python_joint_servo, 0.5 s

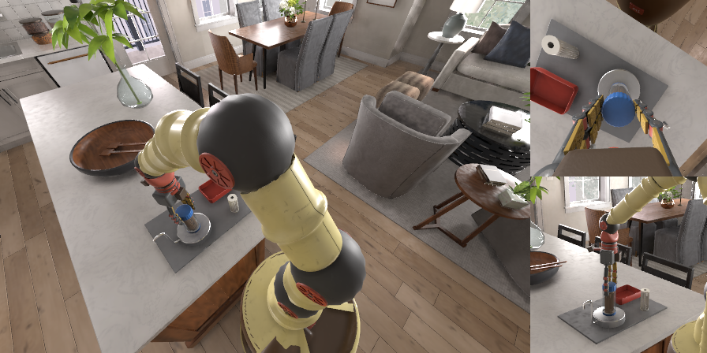R joints -9 -3 32 102 0 49 161, 503 71 165, 1 -1 -100, -47 88 -1, 59. Torso joints 266. Camera 29 137 837, 43 -47 -77, -73 -68 0
arm.servo_j([-0.150, -0.059, 0.554, 1.783, -0.009, 0.851, 2.805])
arm.gripper.move(0.059)
torso.move(0.266)

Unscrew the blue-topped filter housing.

arm.servo_j([-0.150, -0.058, 0.555, 1.783, -0.009, 0.851, 2.797])
arm.gripper.move(0.047)
